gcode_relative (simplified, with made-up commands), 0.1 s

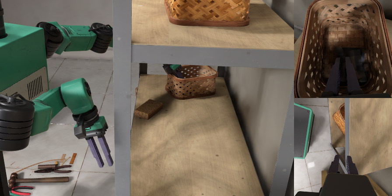R 362 24 657, 31 7 -95, 93 17 32, 18. L 406 735 619, 37 37 -85, 71 -70 1, 12. Camera 768 -787 1312, -30 85 -44, 94 34 3

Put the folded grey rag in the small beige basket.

T2 G91 G1 X0.6 Y0.5 Z-0.5 A0.0 B0.0 C0.0 S40.1
